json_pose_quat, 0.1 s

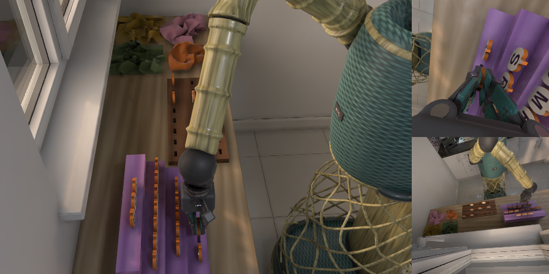R 621 232 94, 0 -1 -100, 100 -2 0, 7. Camera 669 877 1026, -7 -72 -69, -100 9 1
{"arm": {"position": [0.621, 0.232, 0.094], "rotation": [0.004, 0.715, 0.699, -0.007], "gripper": 0.007}}

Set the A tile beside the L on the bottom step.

{"arm": {"position": [0.621, 0.235, 0.079], "rotation": [0.003, 0.715, 0.699, -0.002], "gripper": 0.000}}
